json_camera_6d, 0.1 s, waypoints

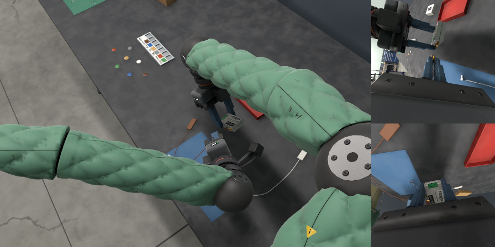R 112 -15 849, 39 76 52, 75 -59 29, 39. L 83 39 805, -6 -49 87, 41 78 47, 5. Camera 802, -9 -53 -84
{"right": {"position": [0.112, -0.015, 0.849], "rotation": [-0.528, -0.276, 0.803, 0.755, -0.587, 0.294], "gripper": 0.039}, "left": {"position": [0.083, 0.039, 0.805], "rotation": [0.908, -0.390, -0.152, 0.413, 0.781, 0.468], "gripper": 0.005}}

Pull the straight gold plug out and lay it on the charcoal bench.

{"right": {"position": [0.122, -0.027, 0.868], "rotation": [-0.584, -0.397, 0.709, 0.754, -0.588, 0.292], "gripper": 0.029}, "left": {"position": [0.083, 0.040, 0.816], "rotation": [0.883, -0.451, -0.129, 0.467, 0.823, 0.324], "gripper": 0.000}}
